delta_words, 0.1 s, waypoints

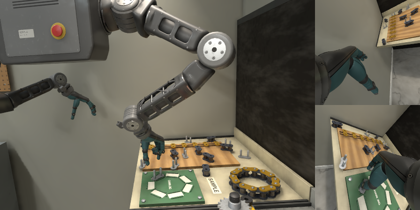R -36 377 824, 0 100 -1, 66 1 75, 31, tips 15 15 125, 15 79 125, 6 43 74, -10 40 66. L -410 247 1131, 1 100 -1, -80 0 -61, 96, tips 15 12 123, 21 -106 124, 4 -106 125, -13 -107 122. Base. Camera 456, -1 18 98, 100 5 0

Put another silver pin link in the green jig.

R left 13 away 22 ccw 6 open 1t500500500i500500500m500500500r500500500 L left 1 ccw 1t500500500i500500500m500500500r500500500 B500500500
